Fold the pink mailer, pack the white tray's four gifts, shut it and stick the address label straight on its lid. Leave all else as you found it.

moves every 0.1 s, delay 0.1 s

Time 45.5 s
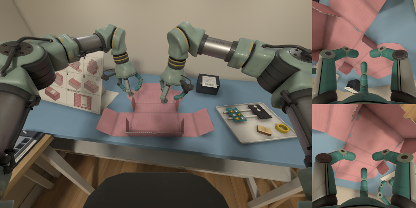C542 R511589358490600501401490502044t500470632i526515632m474515632e576537319 L471593375516598489413520545030t500523633i520489632m480489633e424534321 E500541

R482510474499500493500 L497501498499523503500
R485519478499500495500 L497501498499523503500
R491527486 L496501497499523503500
R495531492 L497501497500522503500
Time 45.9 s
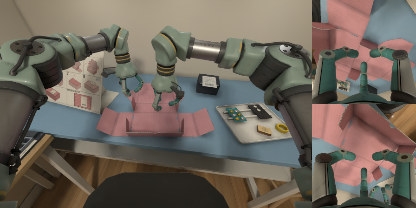C542 R505591349499600500400499502044t500470632i526515632m474515632e570536320 L469594375510598484427518566030t500523633i520489632m480489633e429533322 E500541

R499533496500500499500 L497501497500522503500
R500532498 L497500497500521503500
R501522498 L497500497500515502500
R500511499
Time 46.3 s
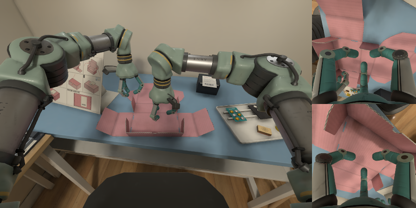C542 R504602347500600500400500502044t500470632i526515632m474515632e569543322 L468595374502598482445516582030t500523633i520489633m480489633e433532322 E500541

L500499497500503501500
L500499498
hold
hold
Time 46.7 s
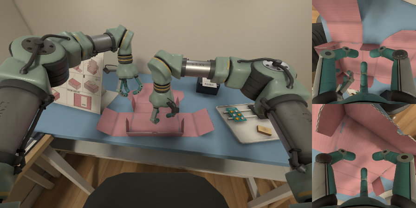C542 R504605347500600500400500502044t500470632i526515632m474515632e569545322 L468595374500598482452515586030t500523633i520489632m480489633e434532322 E500541

hold
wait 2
L500499497
hold
L500499497
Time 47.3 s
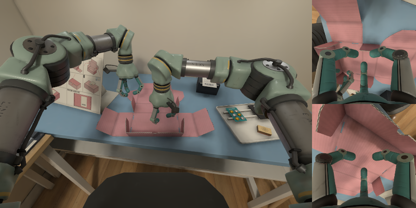C542 R504605347500600500400500502044t500470632i526515632m474515632e569545322 L468595374499598482452515586030t500523633i520489633m480489633e434532322 E500541

hold
hold
R500516499 L501514498
R500532499 L502528498
R499542499 L502536499
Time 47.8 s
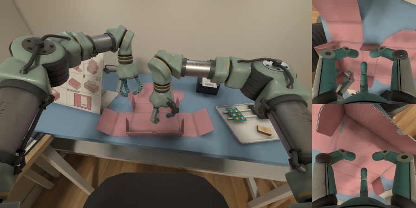C542 R504606347500600500400500502044t500470632i526515632m474515632e569545322 L468595374500598483452515586030t500523633i520489632m480489633e433532322 E500541

R499538500 L501533499
R499529500 L500525499
R499522499 L500519497
R499513499 L500511498
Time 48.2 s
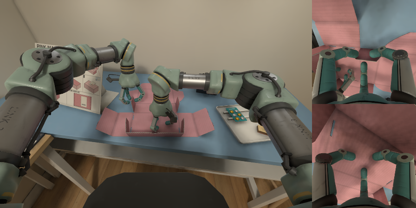C542 R504619347500600499400500502044t500470632i526515632m474515632e569554322 L468607374499598482452515586030t500523633i520489632m480489633e433539323 E500541

Rt500499501i498499500m502499500
Rt500502501i495498499m505498499
Rt500504500i492496498m508496498
Rt500505500i492496498m508496498
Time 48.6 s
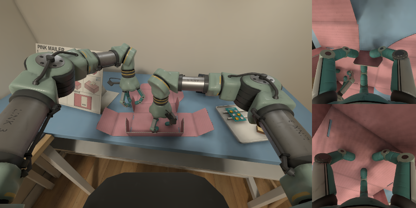C541 R503620348500600500400500502042t500470631i525514630m476514630e568555323 L468610374499598483452515586030t500523633i520489632m480489633e433542325 E500541

Ri497498500m503498500
Ri501501502m498501502
Rt500500503i504502503m496502503
Rt500499503i505503503m495503503 L499498500
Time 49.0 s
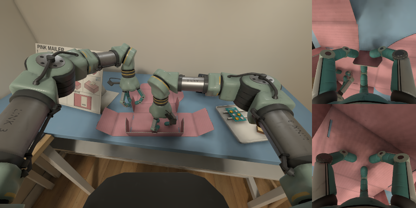C542 R503621348501600500400501502030t500473629i518510628m482511628e568555323 L468610374499598482452515586030t500523633i520489632m480489633e433542324 E500541

Rt500498503m494503503
Ri506504503
hold
Rt500498503m495503503
Ri505503504
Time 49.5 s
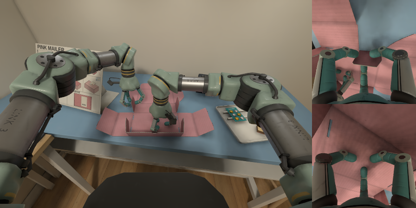C541 R503621348501600500400501502033t500473629i521511629m480512629e568555323 L468610375499598482452515586030t500523633i520489632m480489633e433542324 E500541

Rm495503504
Lt500495500i496502500m504503500
hold
Rt500497503 Lt500495500i496502500m505503500
Lt500496500i496503500m505502500
Lt500496500i496503500m505502500
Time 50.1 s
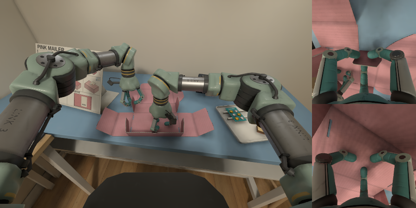C541 R503621348500600500400500502034t500473629i521511629m480511629e568555323 L468610375499598482452515586020t500518633i516491633m485492633e433541324 E500541

R500508498 Lt500496500i496503500m505503500
Lt500496500i495502500m505503500
Lt500495500i495502500m505503500
Lt500495500i495502500m505503500
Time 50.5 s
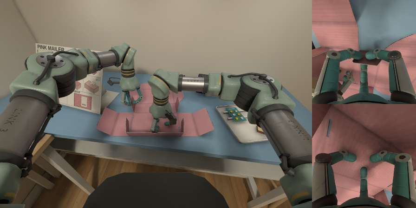C541 R503621348500600500400500502034t500472629i521511629m479511629e568555323 L468610375499598482452515586008t500513633i511494633m490494633e433541324 E500541

Lt500495499i495503499m500500499
Lt500500499i495503499
Lt500499499i498501499m503502498
Lt500496497i496502496m508505495
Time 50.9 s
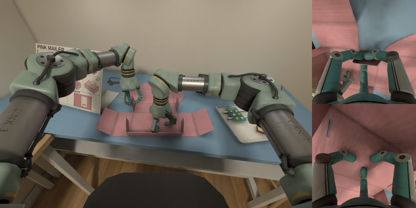C541 R503621348500600500400500502034t500473629i521511629m479511629e568555323 L468610375499598482452515586003t500510633i507496633m490494633e433541324 E500541

Lt500493496i492504493m512507493
Lt500491494i489505491m513507490
hold
hold
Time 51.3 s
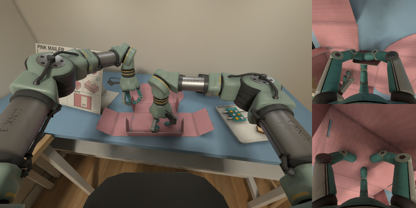C542 R503621348500600500400500502034t500473629i521511629m479511629e568555323 L468610375500598482452515586001t500508632i507497632m492495633e433542324 E500541

Lt500493495
Li491504493m513508490
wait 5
L499498495502500500500
L499496488506500500500
L499495481509500500500
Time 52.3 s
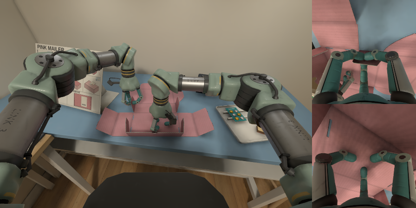C542 R503621348500600500400500502034t500473629i521511629m480511629e568555323 L468610374500599484452514586001t500508632i507498632m491495633e432541324 E500541

L500496476511500500500
L500498474511500500500i491503494
L501501474511500500500i491504492
L501505474511500500500e473494490
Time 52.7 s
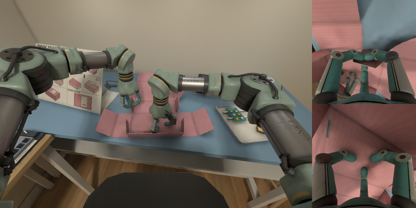C541 R503621348500600500400500502034t500473629i522511629m480512629e569555323 L468609368500600497452503588000t500508632i506498632m490497633e420537321 E500541

L502510475511500500500
L501514476511500500500
L501518478510500500500
L501520482510500500500
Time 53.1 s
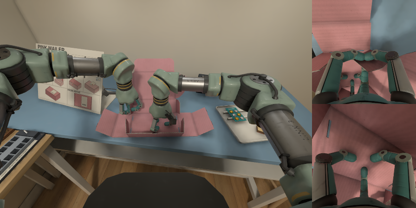C541 R503621348500600500400500502034t500473629i522511629m480512629e569556324 L468611361500599511452491587000t500508632i506498631m490497633e412535318 E500541

L501520486508500500500
L501517490506500500500
hold
hold
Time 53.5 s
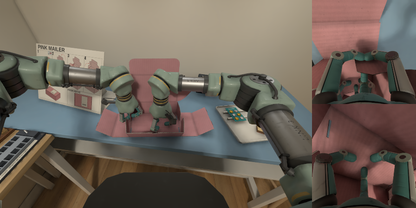C541 R503621349500600500400500502034t500473629i522511629m480512629e569556324 L468616357500598520452482586000t500508631i506498631m491496633e407537317 E500541

L500503500500500500500
hold
hold
R501492499m495503503
R501476499i504504503m494503503
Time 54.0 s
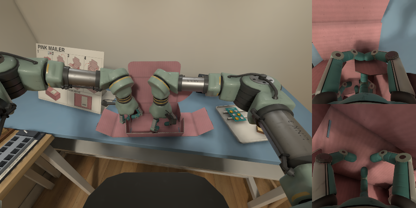C541 R503621349500600500400500502034t500473629i522511629m480512629e569556324 L468616357500598521452481586000t500508631i506498631m491496633e407538317 E500541

R501455499t500497503i505504503
R501439499501499501500m497501501
R504438495505491502500
R508445492510483504500
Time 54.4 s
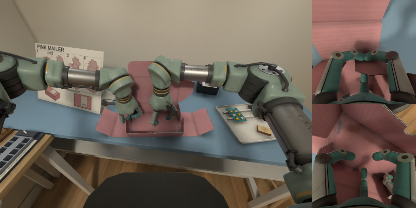C542 R504607348500600500400500501045t500469633i526515632m474515632e569548322 L468616356500598521452482586000t500508631i506498631m491495633e407537316 E500541

R512459490514475505500
R514470489516471506500
R515480489517469506500
R515486489517469506500
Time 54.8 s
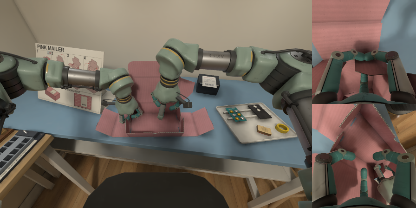C542 R507593345492599515404496473045t500469633i527515632m474515632e578538319 L468616357500598521452481586000t500508631i506498631m491496633e407537316 E500541

R516489489517469506500 Lm513508490
R516490489517469506500
R516491489517469506500
R515492489518469507500
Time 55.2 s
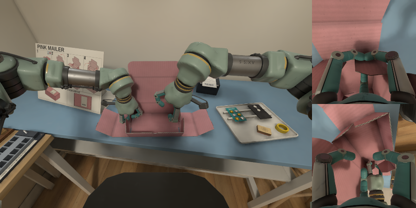C542 R512590342477593529420499440045t500469633i527515632m474515632e592539313 L468616357500598521452481586000t500508631i506498631m491496633e407537316 E500541

R516494489518469507500
R516497490517470506500e544519472
R517505492514475505500e538521473
R515513494510482504500e530521477
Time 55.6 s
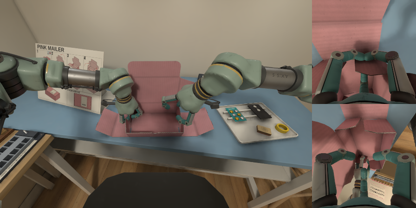C542 R516588339459584536446509417045t500469633i527515632m474515632e607544305 L468616357500598521452481586000t500508631i506498631m491496633e407537316 E500541

R511514496506490502500
R505508497503495501500
hold
hold
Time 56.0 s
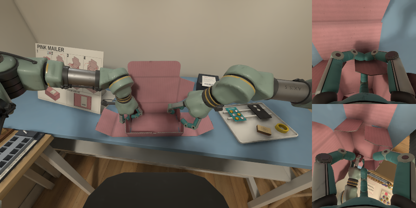C542 R520591338452580537456515411045t500469633i527515632m474515632e615549299 L468616357500598521452481585000t500508631i506498631m491496633e406537316 E500541

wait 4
R499499500
hold
hold
R500500500
Lm512509490
hold
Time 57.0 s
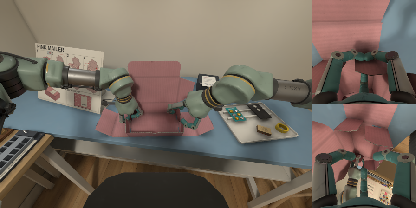C542 R519592338452580536456515411045t500469633i527515632m474515632e615550299 L468616357500598521452481586000t500508631i506498631m491496633e407537316 E500541

hold
R500503501500499500500
R500507504500498500500
R500510505
R499510505499498500500
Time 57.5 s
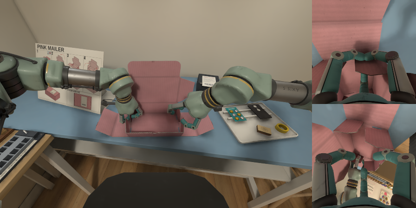C542 R520593339452580536458515411045t500469633i527515632m474515632e615550299 L468616357500598521452481586000t500508631i506498631m491496633e407537316 E500541

R499509508494499500500
R499508512488500499500
R499507516484500499500
R499507516482500500500
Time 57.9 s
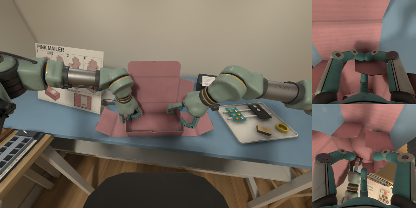C542 R520597342452583529458507409045t500469633i526515632m474515632e614552300 L468616357500598521452481586000t500508631i506498631m491496633e407537317 E500541

R499507515482500500500
R500508514482500500500
R499509514482500500500i502500501
R499509513483500500500
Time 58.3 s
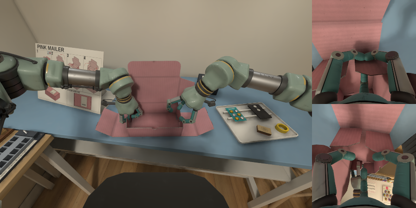C542 R520599347452587510459488410044t500469633i526515632m474515632e609552304 L468616357500598521452481586000t500508631i506498631m491496633e407537316 E500541

R499508509488500500500
R499506504i503501502
R499504500498501500500t500499500
R499505499500502500500 Lm512509491
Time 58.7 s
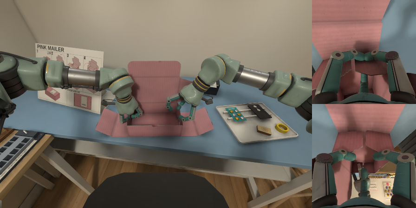C542 R520601350452587499459476412044t500471632i527516633m474515632e604553308 L468616357500598521452481586000t500508631i506498631m491496633e407537316 E500541

R498505499
R498506499500502500500t500497502
hold
Rt500496502
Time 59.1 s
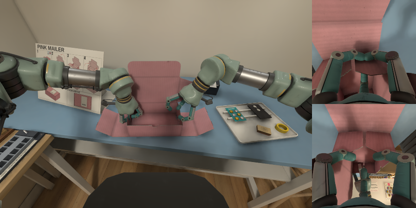C541 R519601350452588500457477413044t500471631i526516632m474515632e604553308 L468616357500598521452481586000t500508631i506498631m491496633e407537317 E500541

R499505499
hold
Rt500495502
Rt500495503
Ri503500501 Lt500496498i495502497m506505496
Rt500495503 Lt500500499i499500500m501500500
Rt500494503 Lt500502500i501499500m499499500
Ri504500502 Lt500503500i503498500m498499500
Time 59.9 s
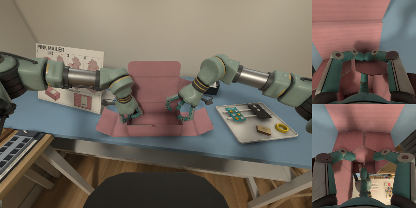C541 R519601350452588501456477413044t500470632i526515632m474515632e604553308 L468616357500598521452481586001t500509632i506498631m490496633e407538317 E500541

Rt500494503 Lt500504500i504498500m497498500
Ri504501502 Lt500508501i508495501m493496500
Rt500494503 Lt500515501i514491501m487492499
Lt500519502i519487504m482489503
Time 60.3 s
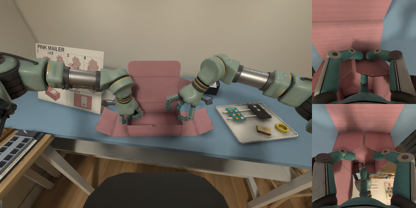C541 R519601350452588501456477413045t500470632i527515632m474515632e604553308 L468617357500598521452482586015t500516632i512494632m485493633e407538317 E500541

Lt500516503i516490504
Rt500494503
hold
Lm499499501
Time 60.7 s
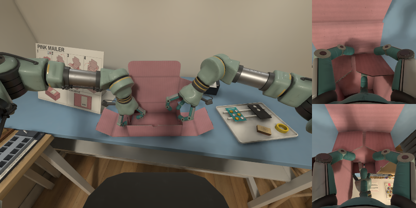C541 R519601350452588501456477413045t500470632i527515633m474515632e604553308 L468617357500598521452482586053t500534635i530483636m470483636e407538317 E500541

hold
Rt500493503
Ri504502502
Lt500501501
L500495497
Rt500494503 L500488492
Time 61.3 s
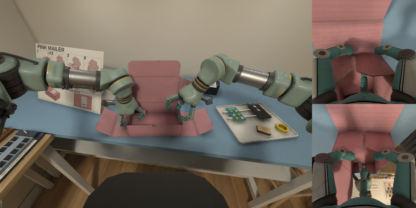C541 R519601350452588501456477413045t500469632i527515633m474515632e604553308 L468617357500598521452482586055t500535636i530483636m469483637e407538317 E500541

L500476487
Rt500495503 L499464484
Rt500495502 L495455484500503499500
L488450486499508498500
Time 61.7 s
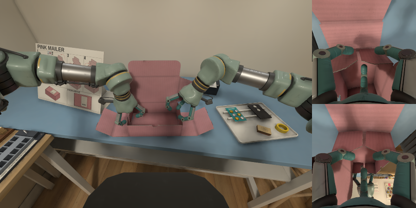C541 R519601350452588501456477413045t500469633i527515633m474515632e604553308 L468609353500598521452482586055t500536637i530483636m469483637e405534315 E500541

L480455488498514497500
Rt500496502 L475467492497519496500
L472480494497521496500
L471488496497523496500
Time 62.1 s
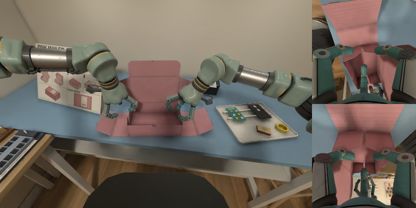C541 R519601350452588501456477413045t500469632i527515633m474515632e604553308 L462595349507598519466485593055t500536637i530483636m469483637e397526308 E500541

Rt500497502 L471492497497523496500
Ri504502501 L471494497498523496500
L473496498498523495500
L474499498499523495500
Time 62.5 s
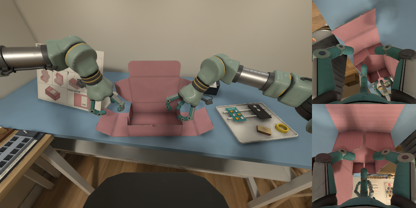C541 R519601350452588501456477413045t500470632i527515632m474515632e604553308 L452592348516598513490489599055t500536637i530483636m469483637e387528301 E500541

L476503498500524495500
L478507499501523495500
L481511500501523495500
Rt500497502i503502502 L483514501502523494500
